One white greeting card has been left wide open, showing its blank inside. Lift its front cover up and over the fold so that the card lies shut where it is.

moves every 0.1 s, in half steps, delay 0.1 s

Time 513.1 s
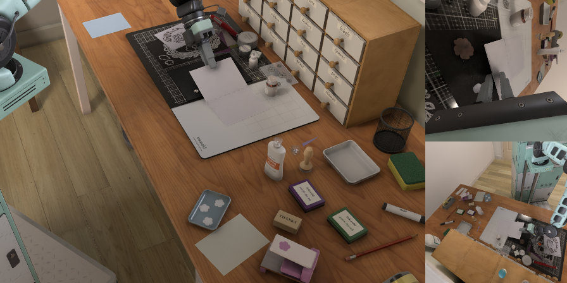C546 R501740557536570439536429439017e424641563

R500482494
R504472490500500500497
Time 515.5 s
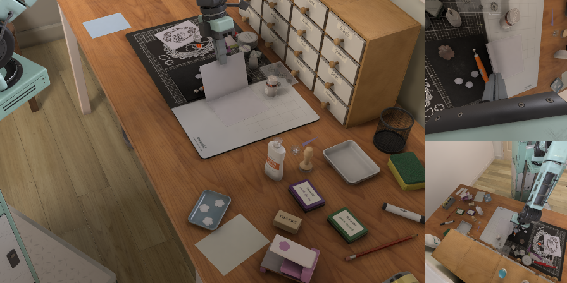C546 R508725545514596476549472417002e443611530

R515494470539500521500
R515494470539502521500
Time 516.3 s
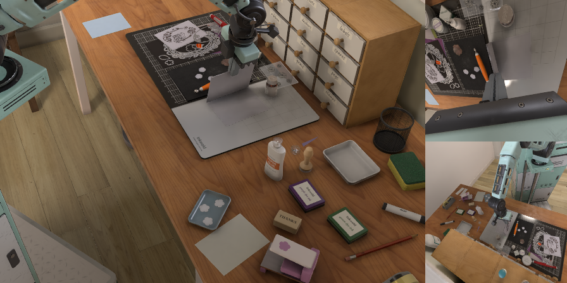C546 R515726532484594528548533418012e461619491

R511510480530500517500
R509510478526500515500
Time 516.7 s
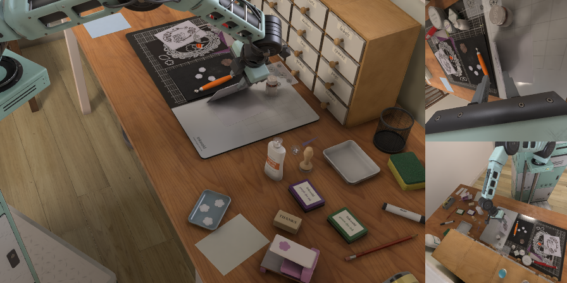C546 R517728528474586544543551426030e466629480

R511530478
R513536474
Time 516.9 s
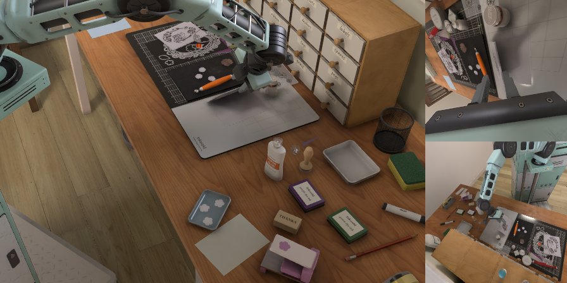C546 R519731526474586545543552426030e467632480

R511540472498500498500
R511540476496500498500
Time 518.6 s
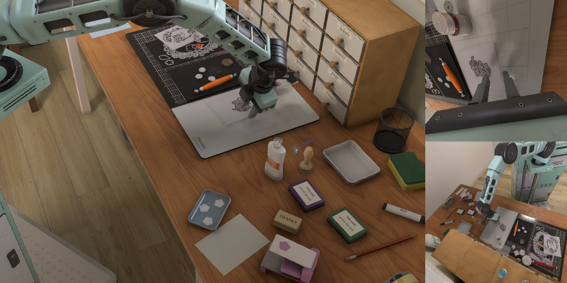C546 R525740516486596525548528417030e467632486

R494406508472500483540
R490404514472500483540
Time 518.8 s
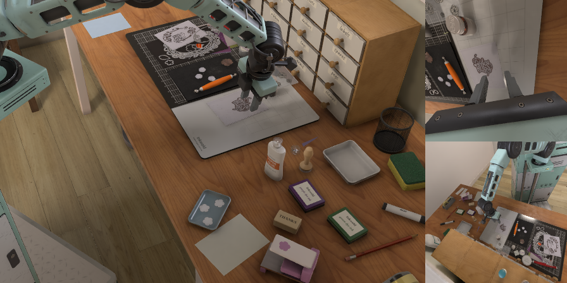C546 R524729517493599513550515415077e463622491

R488420516476500487540
R488438514480500491533
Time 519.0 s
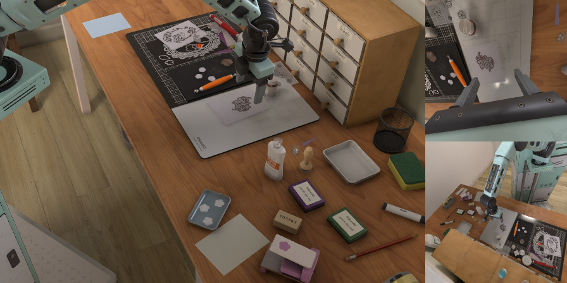C546 R523722519498600505550506414110e458614497

R492466506488500494500
hold
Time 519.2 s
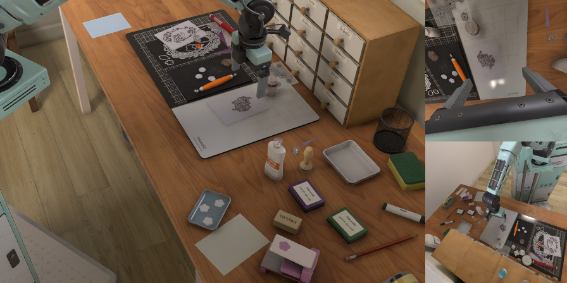C546 R523719519499600502550502414110e455611500

hold
hold
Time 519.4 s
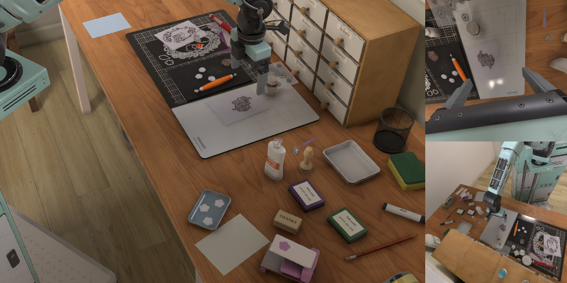C546 R523719519499600501550501414110e455611500

hold
hold
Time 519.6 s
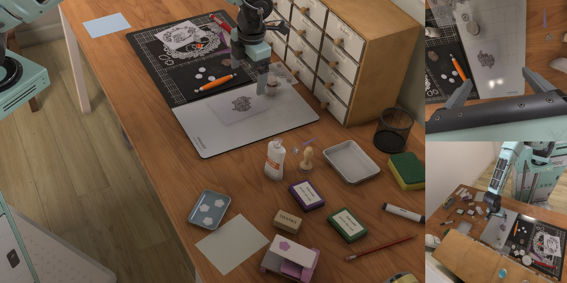C546 R523719520499600501550502414110e455611500

hold
hold
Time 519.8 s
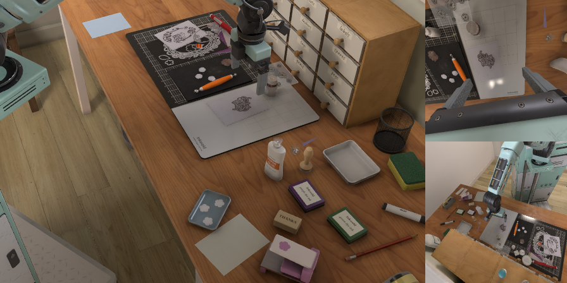C546 R523719520499600501550502414110e455611500

hold
hold
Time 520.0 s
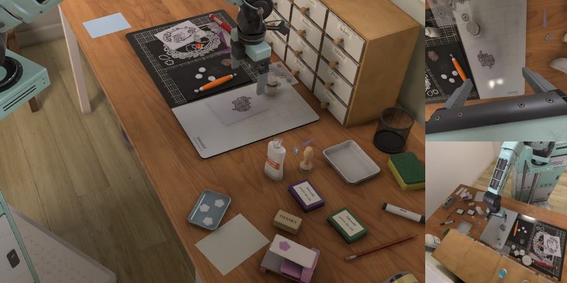C546 R523719520499600501550502414110e455611500

done
